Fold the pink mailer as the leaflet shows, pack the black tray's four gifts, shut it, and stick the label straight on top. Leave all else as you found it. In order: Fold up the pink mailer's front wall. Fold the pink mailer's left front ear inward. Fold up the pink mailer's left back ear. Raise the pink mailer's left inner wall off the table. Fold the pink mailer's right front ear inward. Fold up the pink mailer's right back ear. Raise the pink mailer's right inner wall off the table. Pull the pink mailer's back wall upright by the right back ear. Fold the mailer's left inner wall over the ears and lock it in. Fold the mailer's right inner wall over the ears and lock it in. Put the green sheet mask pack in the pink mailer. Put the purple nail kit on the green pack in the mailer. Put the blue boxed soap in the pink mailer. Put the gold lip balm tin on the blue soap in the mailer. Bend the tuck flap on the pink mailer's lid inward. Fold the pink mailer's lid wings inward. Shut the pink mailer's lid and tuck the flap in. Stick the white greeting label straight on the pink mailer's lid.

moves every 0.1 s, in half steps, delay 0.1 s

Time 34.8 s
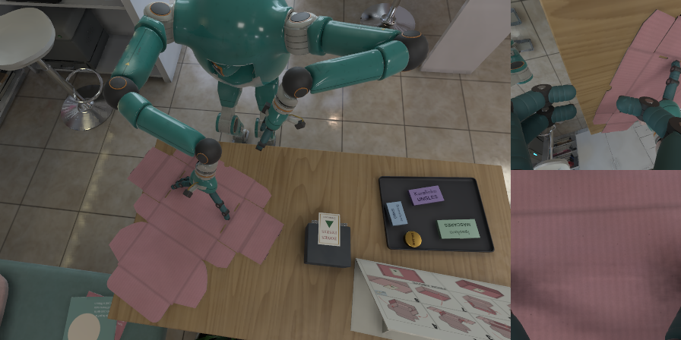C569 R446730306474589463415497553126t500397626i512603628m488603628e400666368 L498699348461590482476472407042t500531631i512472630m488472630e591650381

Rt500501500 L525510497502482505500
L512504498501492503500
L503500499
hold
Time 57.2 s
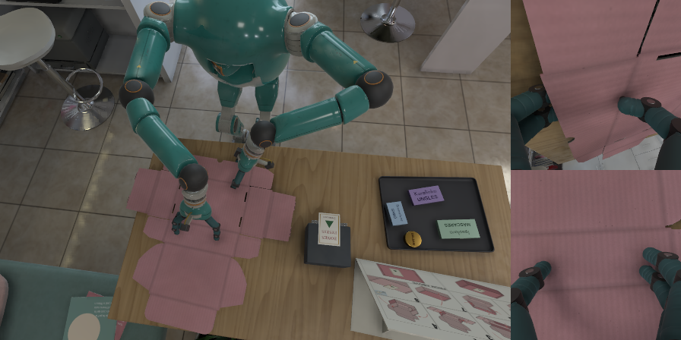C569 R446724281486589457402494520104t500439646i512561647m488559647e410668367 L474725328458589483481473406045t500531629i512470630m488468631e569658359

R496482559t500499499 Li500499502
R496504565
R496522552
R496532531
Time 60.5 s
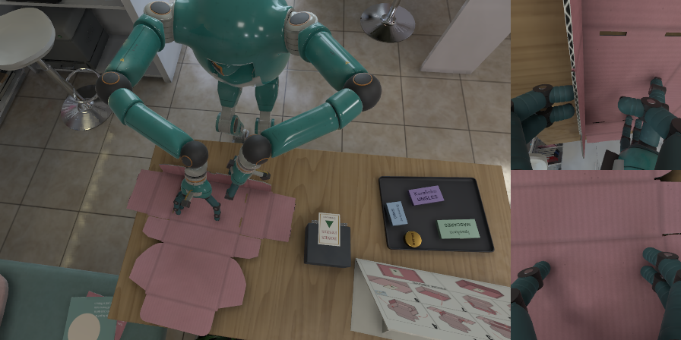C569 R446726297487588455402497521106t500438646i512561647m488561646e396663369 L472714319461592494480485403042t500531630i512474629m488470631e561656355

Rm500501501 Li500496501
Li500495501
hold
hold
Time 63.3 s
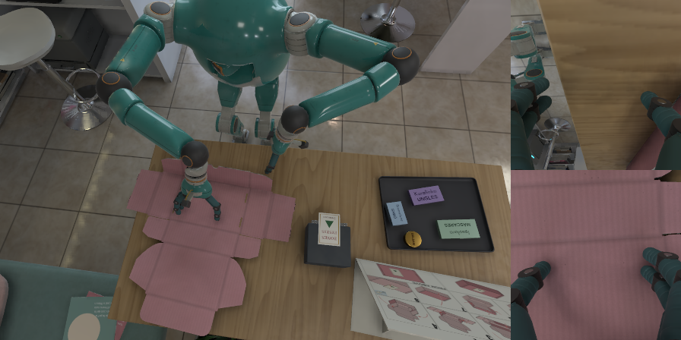C569 R446726297487588455402496521106t500438645i512561647m488561647e396663369 L504722344474596502479496402105t500561645i512439647m488440646e587656374

Rt500497500
L499502497
L500502494
L501502475
L502500456
Rt500497501 L499500448
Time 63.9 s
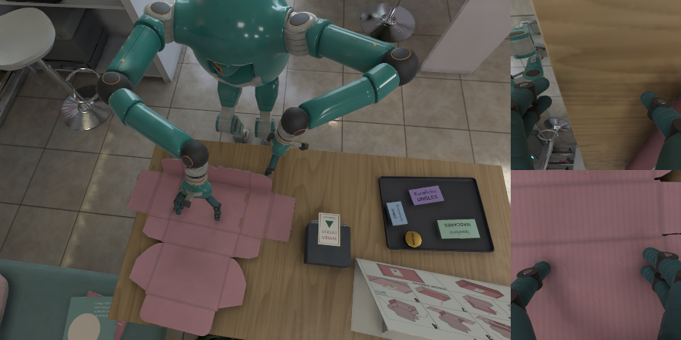C569 R446726297487588455402496521106t500438645i512561647m488561647e396663369 L504722342474596502479496402105t500561645i512439647m488440646e586656373

L493496448e475498477
L481490450e467490474
L469484453e462494470
L455484463t500501500e459496469
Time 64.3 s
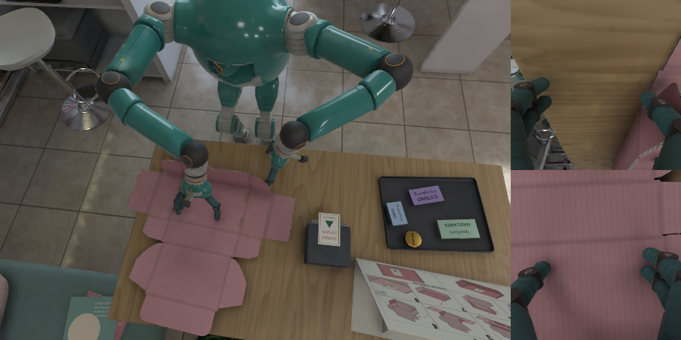C569 R446725297487588455402497521106t500438646i512561647m488561647e396663369 L502720332474596502479497402105t500561645i512439647m488440646e581655368

L446488472
L441492487
L440496500
L446502511
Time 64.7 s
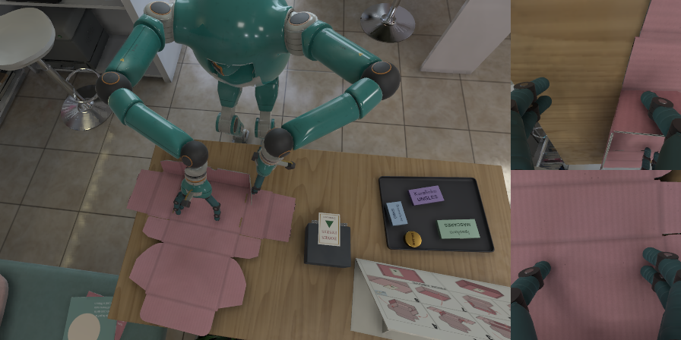C569 R446725297487588455402497521106t500438646i512561647m488561647e396663369 L491717326474596502480497402105t500562645i512439647m488440646e571655361

L457508517
Rt500498499 L468510522
L475510520
L487506510
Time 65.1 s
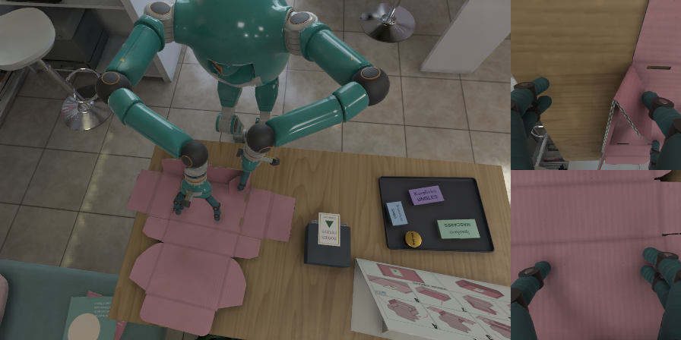C569 R446725297487588455402497521106t500438646i512561647m488561647e396663369 L481718330474596502480496402106t500563645i512439647m488440646e565655358

L497504501
hold
hold
Rt500498501 Lt500499500
L506498496i500503500m500505500
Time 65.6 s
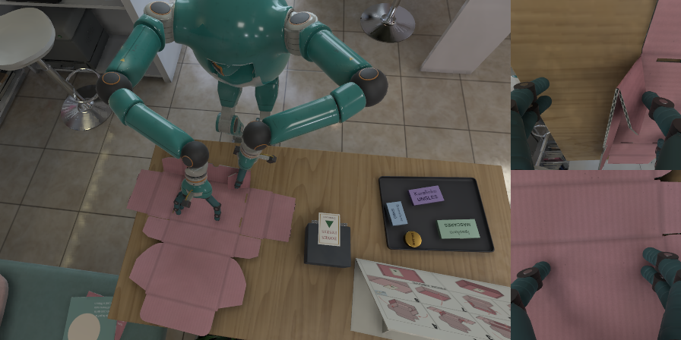C569 R446726297487588455402496521106t500438645i512561647m488561646e396663369 L479718332474596502479496402106t500563645i512439647m488440646e564655357

L531472487i500511500m500512500
Rm500498501 L559444481i500511500m500512500
L567424488500502500500i500511499m500512499
L559422498496506499500i500511496m500512493e539470537
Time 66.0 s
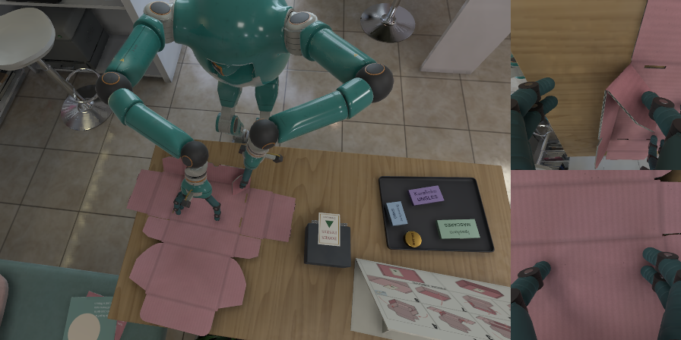C569 R446726297487588455402497521106t500438646i512561647m488561647e396663369 L486712330474596502479496402097t500562645i512448647m488449646e569653361

L540442486491514496500i500512492m500513489
Rm500498500 L522466466485524494500i500514485m500513486
L508488452481530493500t500493500i500507495m500503498
L499504448480530492500t500481501i500505500m500504501
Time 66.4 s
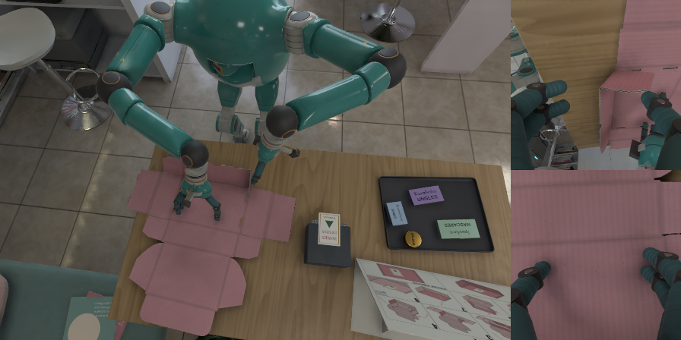C569 R446725297487588455402496521106t500438646i512561647m488561647e396663369 L496699327476597498469490405081t500562645i512463639m488465636e574648366

L495510447479530494500t500487500i500503495m500502496
L495508447479530494500t500486495i500502494m500503494
L495508448479530494500t500490491i500501494
L495508448479530494500t500493493i500500498m500500498
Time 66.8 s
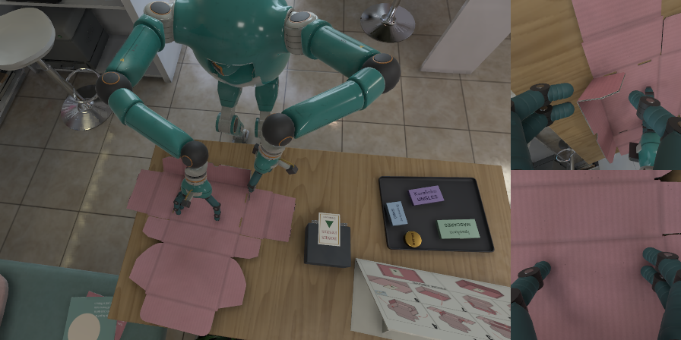C569 R446726297487588455402497521106t500438646i512561647m488561646e396663369 L495699316479597487447478418059t500546645i512469632m488470632e570650363

L495510447479530494500t500495493e487504490
L495508447479530494500t500495493e488500493
L497508449481530494500t500495492
Rt500498500 L497508449481530494500t500496495
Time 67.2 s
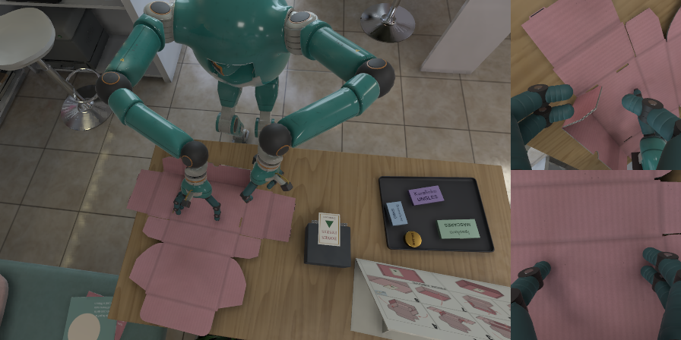C569 R446726297487588455402497521106t500438646i512561647m488561646e396663369 L494701305480595477429470436049t500536635i512469631m488470630e567650360

Rm500498501 L497508447479528494500t500497500i500503499m500503499
L495510447479528494500t500493500i500508498m500507498
L495510447479530494500t500500501i500501500m500501500
L497508447479530494500t500501499i500498501m500497501
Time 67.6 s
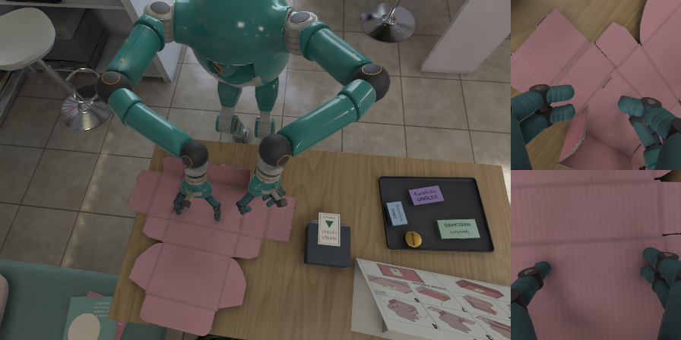C569 R446725297487588455402496521106t500438646i512561647m488561647e396663369 L493702294479592467416466459042t500531631i512472630m488472629e564653358

L497510447479530494500
L497510447481530494500t500501499
L497508447481530494500
L497510447479530494500
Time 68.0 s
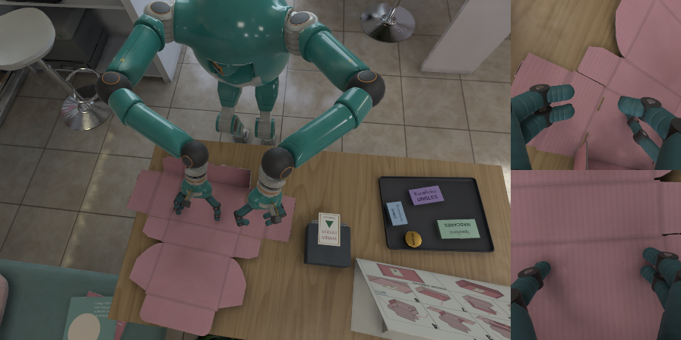C569 R446725297487588455402496521106t500438646i512561647m488561647e396663369 L492703282474587459407466485044t500532630i512470631m488470630e563656356

L495516447479530494500
L497526449481528494500
L499556459484522496500e495530491
Rm500498500 L498584471488516497500e498534493
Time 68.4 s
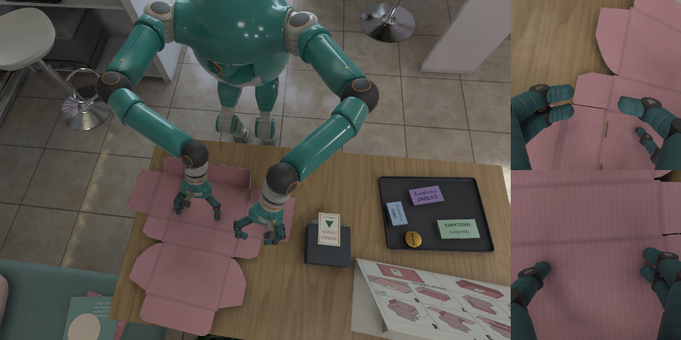C569 R446725297487588455402496521106t500438646i512561647m488561647e396663369 L491706271469582452405470511045t500532630i512470631m488469630e560661354

L500580485494508500500
L500560494498502499500
L501538498
L501526498
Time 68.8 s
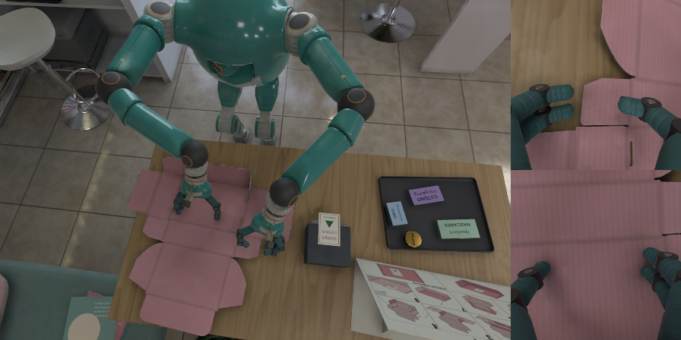C569 R446726297487588455402497521106t500438645i512561647m488561646e396663369 L491721268466580450406472520045t500532630i512470631m488469630e560668353

L501520496
L501516496
Rt500499500 L499512497
Lm500499502
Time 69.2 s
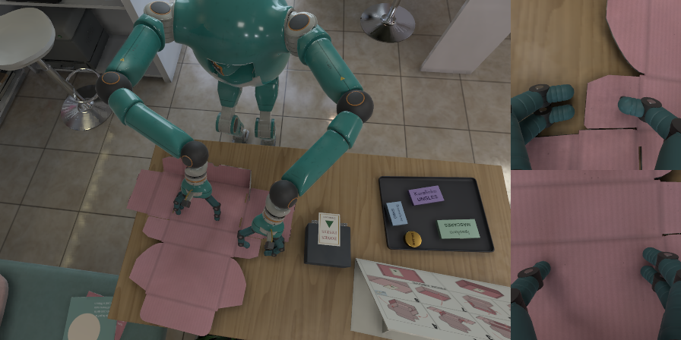C569 R446726297487588455402496521106t500438645i512561647m488561646e396663369 L491724268466580450406473520044t500532630i512470631m488470629e560669352

hold
hold
L490508498m500498503
Rm500497501 L479506498
L477506499
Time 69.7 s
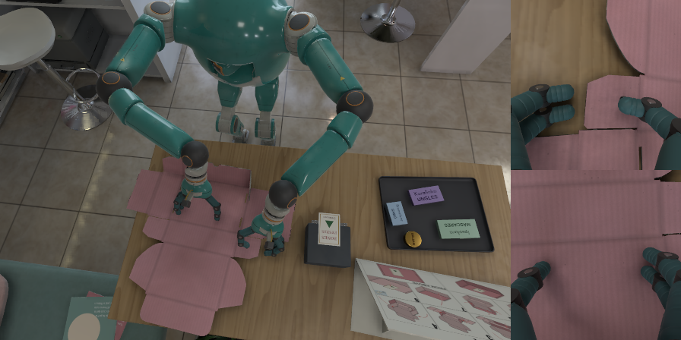C569 R446726297487588455402496521106t500438645i512561647m488561646e396663369 L491724268467580450406473520044t500532630i512470631m488470630e559669352

L480506501
L487508501
L491508501
L494506500
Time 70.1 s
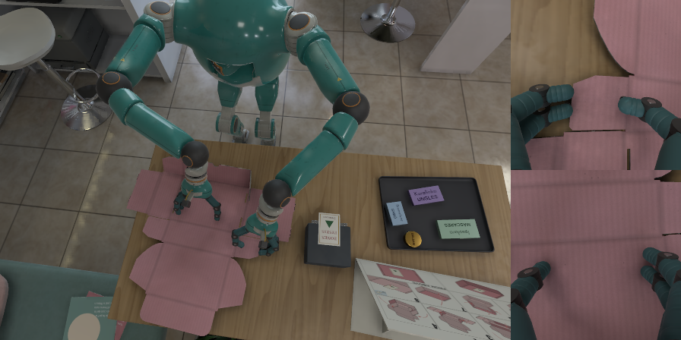C569 R446726297487588455402496521106t500438645i512561647m488561647e396663369 L487724268467580450406473520046t500532630i512470631m488468631e557669351

L494502500
L494498500500500500500m500503500
L494496500499500497500
L494492498500500496500m500505499
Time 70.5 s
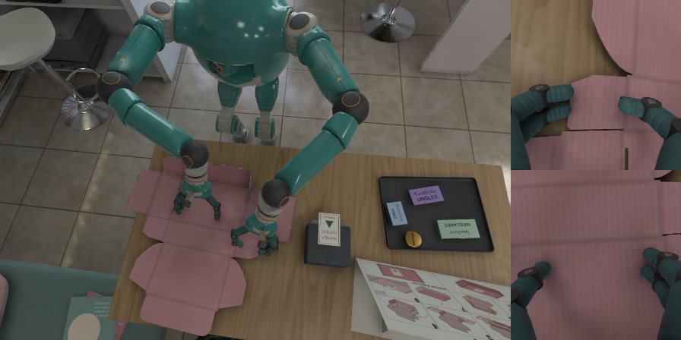C569 R446726297487588455402496521106t500438645i512561647m488561647e396663369 L487723268467580450406474520047t500532630i512470631m488466632e557669351

L494488498500500494500
Rt500499501 L492486499499500491500m500506498
L489484500498500488500m500506498
L485480500497502486500m500507498
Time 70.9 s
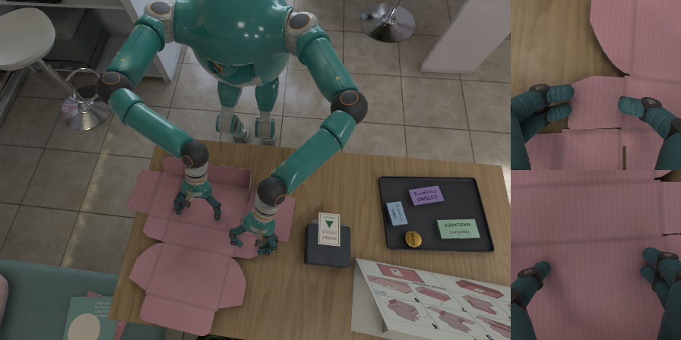C569 R446726297487588455402496521106t500438645i512561647m488561647e396663369 L486721268472581449404479520046t500532630i512470631m488466632e555667351

L481480499495502485500m500507498
L478478500496500483500m500508497
L475478503497500481500
L469478503495500479500m500508497
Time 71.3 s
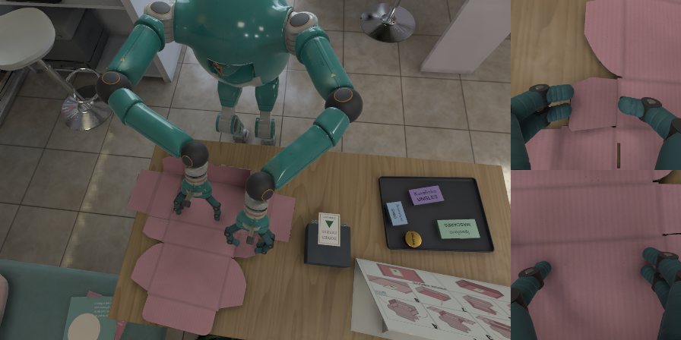C569 R446725297487588455402497521105t500438646i512561647m488561647e396663369 L484717269481582447403491521046t500532630i512470631m488467631e550663350

L473482502499500480500m500508498
L501486496511500494500
L532490489524500510500
Rt500499500 L539506488527500513500
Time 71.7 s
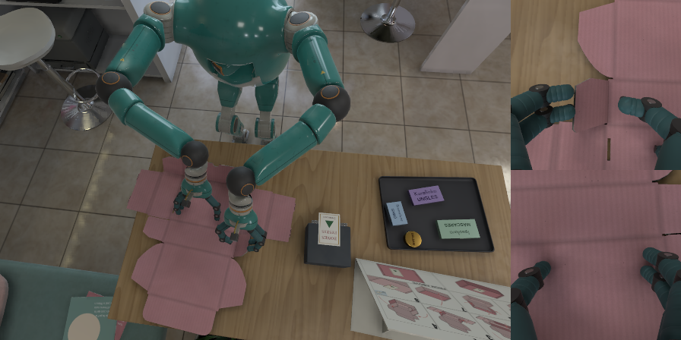C569 R446725297487588455402497521105t500438646i512561647m488560647e396663369 L481712269491585448402502521043t500532630i512470631m488473629e542659349

L530522490524502510500m500497501
L521530491523502507500m500495502
L519532490523502507500
L514532493523502507500m500497501
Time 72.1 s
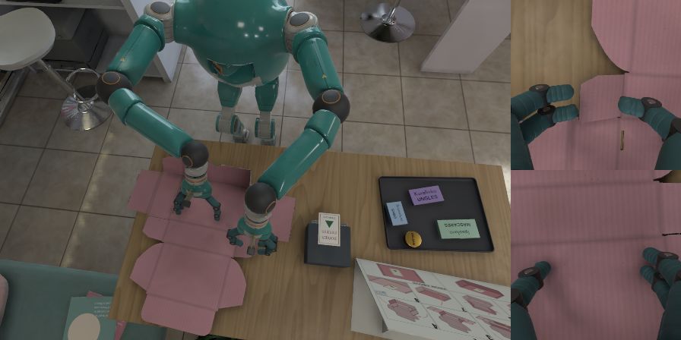C569 R446725297487588455402496521105t500438646i512561647m488561647e396663369 L488715268483592465403490521043t500532630i512470631m488473630e542664348

L507528494523502507500
L502526494521504506500
L502526494519504506500
L503520497514502503500
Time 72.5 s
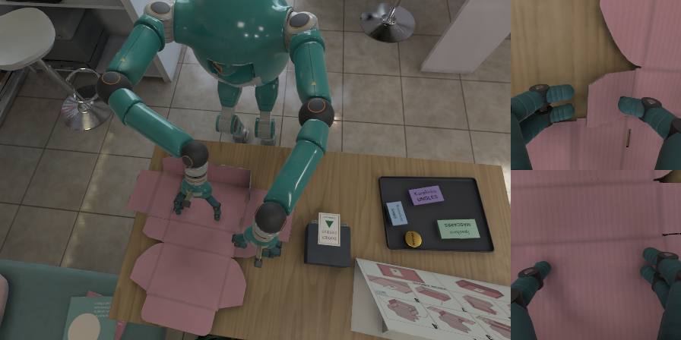C569 R446725297487588455402496521105t500438646i512561647m488561647e396663369 L490721268478596481404482521044t500532630i512470631m488470631e532669347

hold
hold
hold
hold
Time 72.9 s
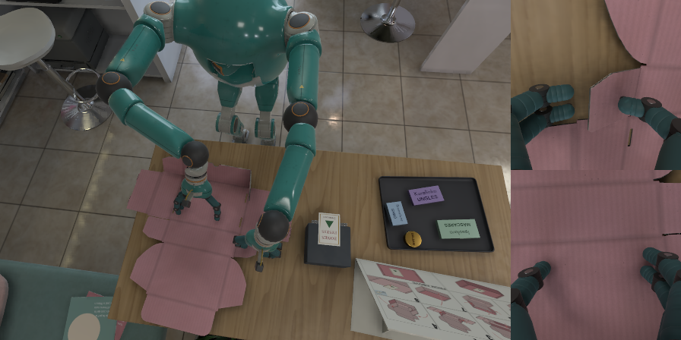C569 R446725297487588455402496521105t500438646i512561647m488561647e396663369 L490723268476596487404479521044t500532630i512470631m488470631e524672347

Rm500498500
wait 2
L498512495494498504500
Rt500499500 L493520497488496508500
L488520502488496508500
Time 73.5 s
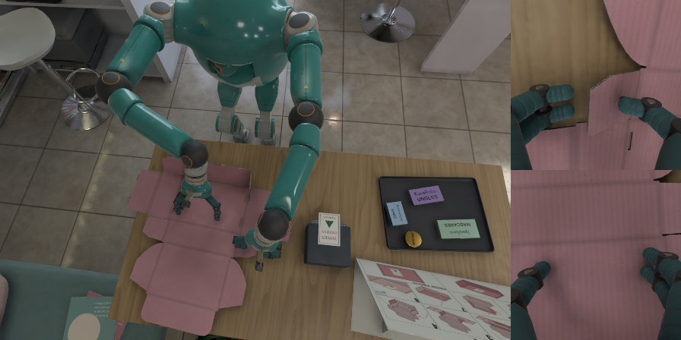C569 R446726297487588455402496521105t500438645i512561647m488560646e396663369 L490725267475595484405478520044t500532630i512470631m488470631e528672347

L477510504493498506500
L471504503
L469502503
Rm500498501 L471490503497500501500m500499500
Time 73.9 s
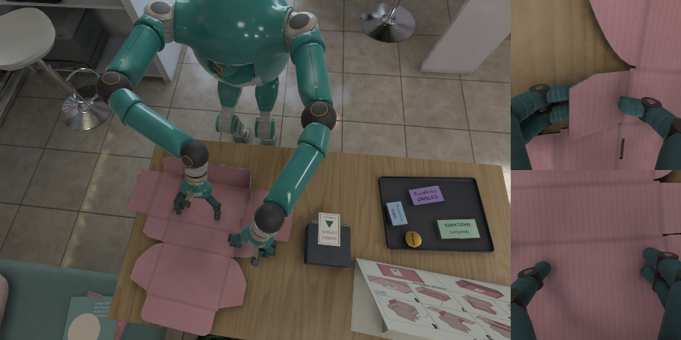C569 R446726297487588455402496521105t500438645i512561647m488560646e396663369 L485726269472594479405476520044t500532630i512470631m488470630e536672347

L475468503488498504500
L475454503478494506500
L468456505474492511500
L460466508474490516500
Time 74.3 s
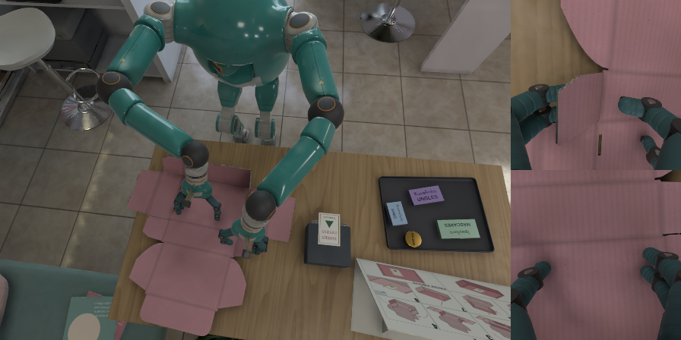C569 R446726297487588455402496521105t500438645i512561647m488561647e396663369 L478718270469590468405475520045t500532630i512469631m488469630e540668347

L456476508475490520500e538480508
L451488509479494520500
L449502510491496516500m500501500
Rt500499501 L452514507499498513500m500502500
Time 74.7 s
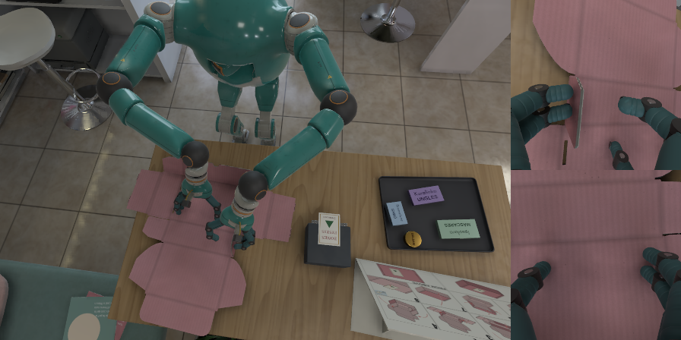C569 R446726297487588455402496521105t500438645i512561647m488561647e396663369 L468713272460578451408466520046t500532630i512470631m488468631e547664349

L459524505503500510500
L471526503502500507500m500503500
L480526501
L487522501m500502500
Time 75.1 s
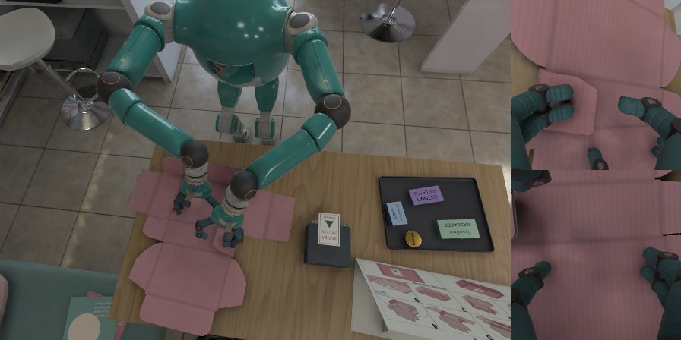C569 R446725297487588455402496521105t500438646i512561647m488561647e396663369 L460717273456575452410460519045t500532630i512470631m488470631e544667348

hold
Rm500499500 L501506498502500501500
L501504496
Rt500498500
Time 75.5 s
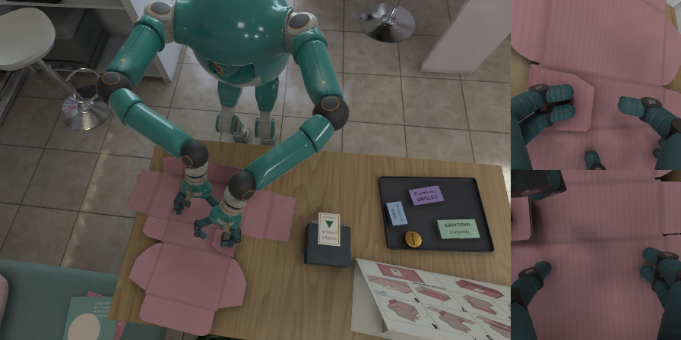C569 R446725297487588455402497521105t500438646i512561647m488561647e396663369 L459719274455576452411459519044t500532630i512470631m488471630e543668348

L516494493499500497500t500503503i500493506m500492507
L548472487499500491500t500507509i500492510m500489512
Rm500499501 L577464485500502489500t500510511m500489512
L588476496504504491500t500507508i500495506m500491508
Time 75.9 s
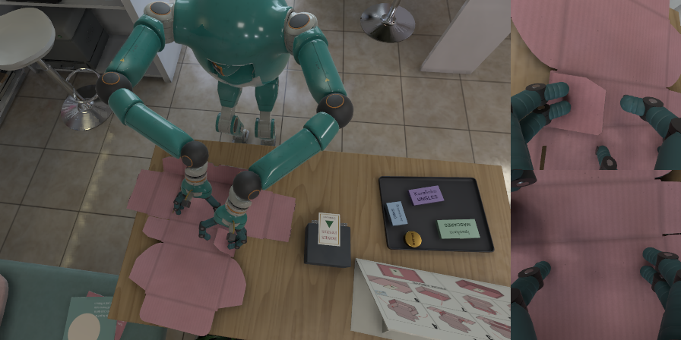C569 R446725297487588455402497521105t500438646i512561647m488560646e396663369 L466715272459577452409463519057t500537636i512462638m488462639e546667349

L588488518511506494500t500505504m500498502
L578488542521510502500t500504502i500498502
R500514500 L569484560527514508500t500500501
R500486500 L567484565530514512500t500498499m500501499e567490533
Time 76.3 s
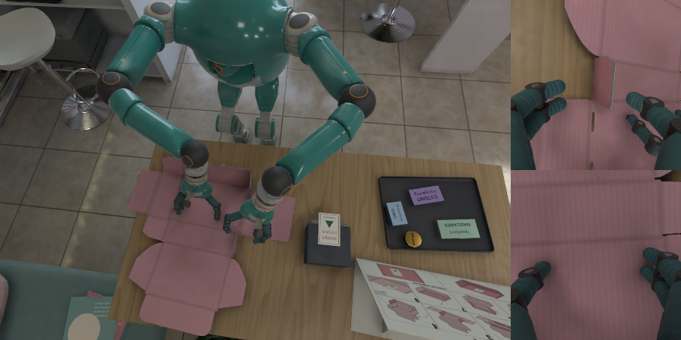C569 R446725297487588455402496521105t500438646i512561647m488560647e396663369 L484711279457582462410462521068t500544642i512459642m488459643e560664353

R503464486m500501500 L566484567530514512500t500498499e563492536
R505462459503500503500t500501500 L564480571530516512500
R505482439506500500500m500501499 L566484572530516510500
R505496427506500500500 L565482569530514510500
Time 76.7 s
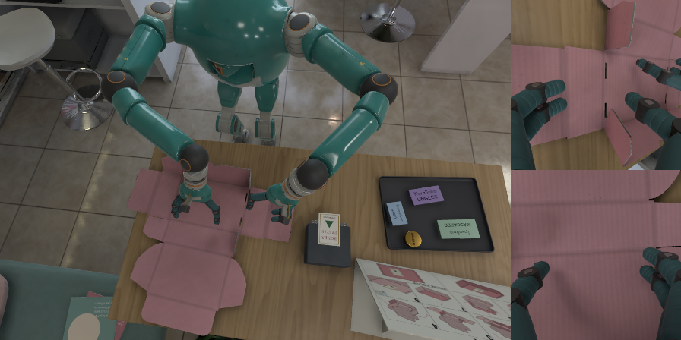C569 R446720291485590458402493521106t500437646i512561647m488560647e401661369 L498707295447584485416450521066t500542642i512459643m488459643e574663361

R502512441t500501500 L565486569530514510500
R501524470500500500500 L565492569530514512500
R499530491 L557514563524510510500
R499526497 L537552547514506503500
